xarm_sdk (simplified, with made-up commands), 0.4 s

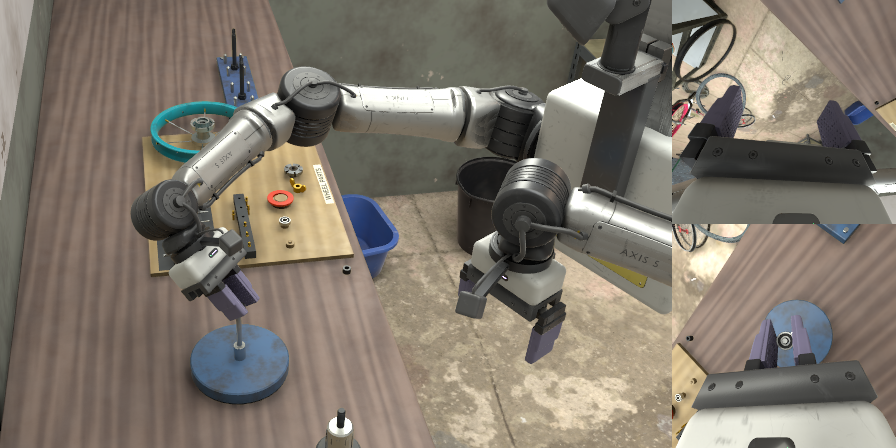R 631 -221 986, -30 62 -73, 93 36 -8, 20. L 500 136 1140, 0 0 -100, 0 -100 0, 94. Base. Camera 1157 561 1830, -54 -60 -60, -77 64 5
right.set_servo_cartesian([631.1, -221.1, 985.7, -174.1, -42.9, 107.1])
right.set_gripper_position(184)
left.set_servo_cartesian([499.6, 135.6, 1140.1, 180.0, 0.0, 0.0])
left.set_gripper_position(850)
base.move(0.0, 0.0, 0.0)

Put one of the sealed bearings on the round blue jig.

right.set_servo_cartesian([631.9, -220.5, 974.5, -175.2, -43.0, 107.9])
right.set_gripper_position(2)
left.set_servo_cartesian([499.8, 135.8, 1140.2, 180.0, 0.0, 0.0])
